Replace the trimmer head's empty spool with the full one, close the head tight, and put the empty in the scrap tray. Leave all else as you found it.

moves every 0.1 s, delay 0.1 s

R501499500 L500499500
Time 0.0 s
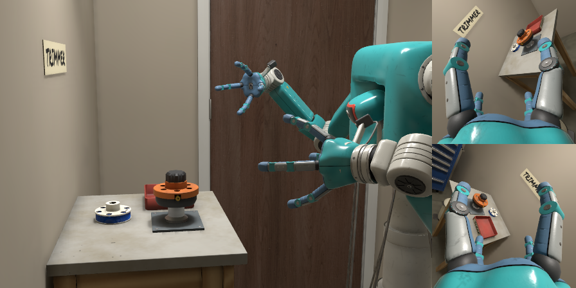C510 R518523622447509416416502554126t500427623i572500623m500572623r428500623e599567671 L534545457427511567568503573126t500573623i573500623m500427623r427500623e619585452

B505500495
B517500482
B532499463
R494501502 B544499449
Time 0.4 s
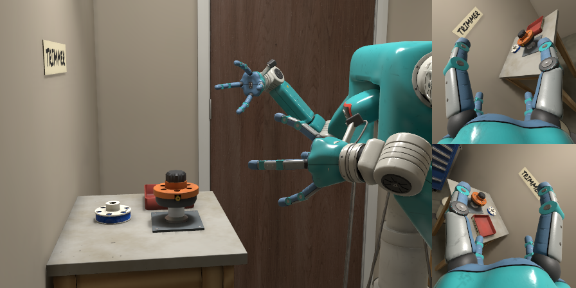C510 R515523628443509419418502558126t500427623i572500623m500572623r428500623e597567673 L523545462430511571571503570126t500573623i573500623m500427623r427500623e607585453

R497500502 L496500502 B550499442
L500499500 B550498439
B543497450
B531496468
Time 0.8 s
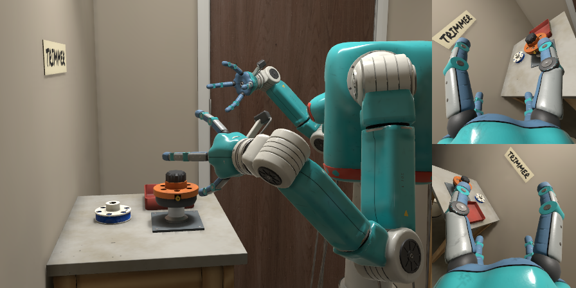C510 R507523649428509431431503572126t500427623i572500623m500572623r428500623e598567676 L484545484445511583583503555126t500573623i573500623m500427623r427500623e569585458

L503498499 B516495489
R503497497 L506498496
hold
hold
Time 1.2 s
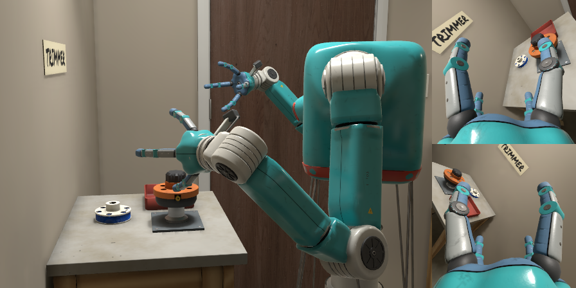C510 R506523649428509431431502572126t500427623i572500623m500572623r428500623e597567677 L483545484445511583583503555126t500573623i573500623m500427623r427500623e564585459

hold
hold
hold
hold
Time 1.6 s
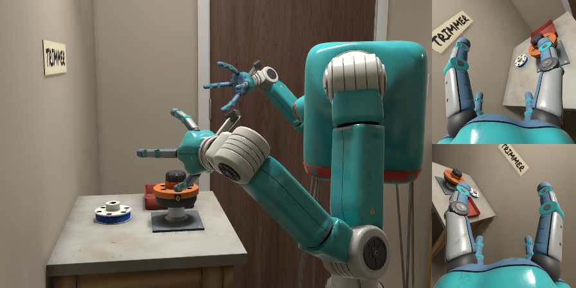C510 R506523649428509431431502572126t500427623i572500623m500572623r428500623e596567677 L483545484445511583583503555126t500573623i573500623m500427623r427500623e565585459

hold
hold
R495504494502501497500 L494499506494500500500t500497500i497500500m500503500r503500500 B500500500
R488509486505501494500 L486499514486501500500t500489500i489500500m500511500r511500500
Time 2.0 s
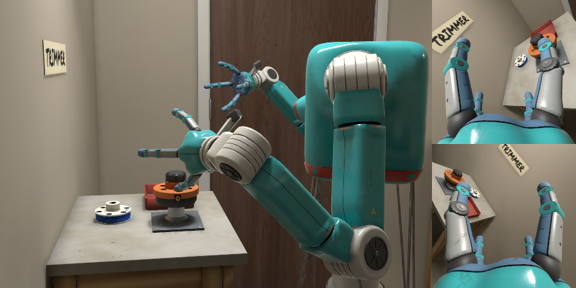C510 R505524648428511431431503572126t500427623i572500623m500572623r428500623e596567677 L483545485445514582583505555126t500572623i572500623m500428623r428500623e564585458

R481515477508502490500 L477500523478504500500t500488500i488500500m500512500r512500500
R474521471511503487500 L469501530471506500500t500489500i489500500m500511500r511500500
R474525467512504486500e473486506 L470501534468507500500t500493500i489500500m500511500r511500500e440473480
R478525464512504485500e468487502 L477500535467509499500t500494500i489500500m500511500r511500500e437467487
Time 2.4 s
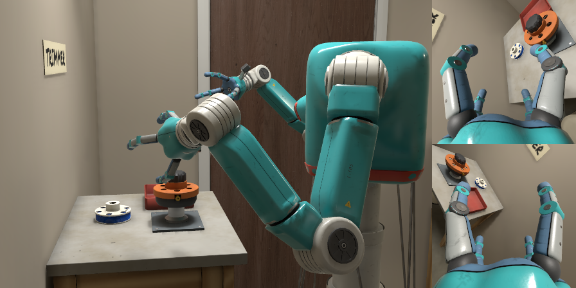C510 R494535633430537439435504576126t500427623i572500623m500572623r428500623e588561680 L470547499453551572588527539101t500558624i557500624m500443624r443500624e543576449

R483525462512504484500e463487498 L488499537468511498500i489500500m500511500r511500500e439461490
R485525460513504484500e460488493 L498499539468512497500t500495500i489500500m500511500r511500500e442450487
R488525459513504485500e457489488 L509501541469514496500t500494500i496500500m500504500r504500500e444440488
R492524458513504485500e457490483 L517502541470516494500t500492500i496500500m500504500r504500500e444436500
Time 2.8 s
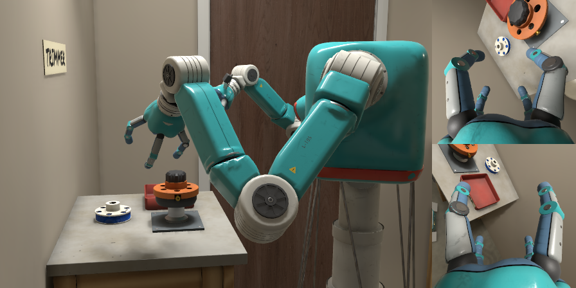C510 R488547616439563453441503580126t500427623i572500623m500572623r428500623e570556677 L470548517469582547594533505084t500551624i547500624m500453623r453500624e517555444

R496525458512503484500e457491477 L520505542472517492500t500491500i497500500m500503500r503500500e446440519
R499525457512503484500e458492472 L518507543473518491500t500495499i487500498m500513498r513500498e450445536
R502524457512504485500e461493468 L512511543474519489500t500501500i498500500m500502500r502500500e457452548
R504521459511503487500e466494466 L507513540476518488500t500496499i495500499m500505499r505500499e466459554
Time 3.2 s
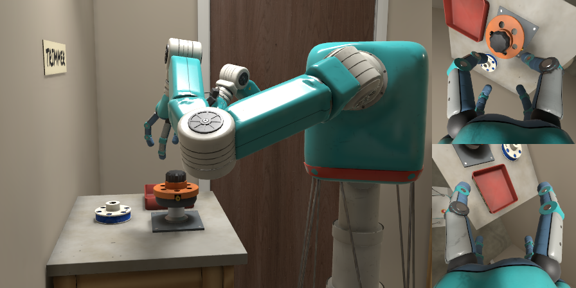C510 R487558599452581467445501584126t500427623i572500623m500572623r428500623e552552665 L476552532488598519595517473071t500545623i539500623m500461623r461500623e495530458

R505516468508502490500 L504512531482514491500t500498500i505500500m500495500r495500500e478470545
R505510479505502493500 L502509521489510494500e488481530
R504504489503501496500 L501504510495505496500e495491515
L501500503
